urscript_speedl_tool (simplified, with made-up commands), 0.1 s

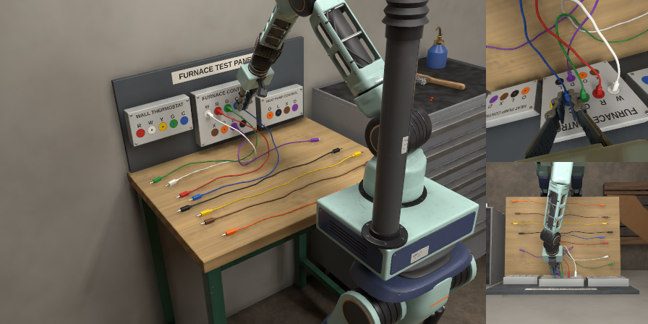R -39 618 1531, -30 82 48, -85 -1 -52, 11. Base. Camera 785, -3 48 88, 100 6 0

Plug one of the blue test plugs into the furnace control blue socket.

speedl(in_tool([-0.018, 0.000, 0.012, 0.00, 0.00, 0.00]), a=5)
rq_move(255)
set_base([0.000, 0.000, 0.00])
